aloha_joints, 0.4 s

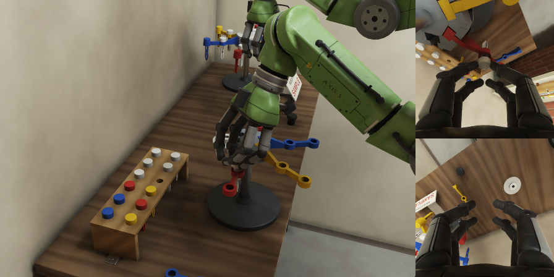R joints 17 -18 73 60 118 151 37, 463 -314 234, 0 0 -100, 45 89 0, 29, tips 18 -23 146, 18 22 146, -18 23 146, -18 -23 146. L joints -20 -25 34 110 107 136 96, 416 168 199, 30 27 -92, -71 70 -2, 18, tips 18 15 146, 18 -18 146, -18 -9 144, -18 9 144. Torso joints 817. Base. Camera 273 814 647, 24 -82 -52, -95 -30 3
[-0.356, -0.433, 0.602, 1.915, 1.870, 2.373, 1.683, 0.14, 0.018, 0.015, 0.146, 0.018, -0.018, 0.146, -0.018, -0.009, 0.144, -0.018, 0.009, 0.144, 0.298, -0.320, 1.270, 1.039, 2.056, 2.629, 0.649, 0.23, 0.018, -0.023, 0.146, 0.018, 0.022, 0.146, -0.018, 0.023, 0.146, -0.018, -0.023, 0.146, 0.817, 0.000, 0.000, 0.000]

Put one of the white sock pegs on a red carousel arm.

[-0.355, -0.432, 0.589, 1.919, 1.883, 2.357, 1.697, 0.02, 0.018, 0.009, 0.144, 0.017, -0.010, 0.144, -0.018, -0.009, 0.143, -0.018, 0.009, 0.144, 0.298, -0.320, 1.270, 1.039, 2.056, 2.629, 0.649, 0.23, 0.018, -0.023, 0.146, 0.018, 0.023, 0.146, -0.018, 0.022, 0.147, -0.018, -0.023, 0.146, 0.817, 0.000, 0.000, 0.000]
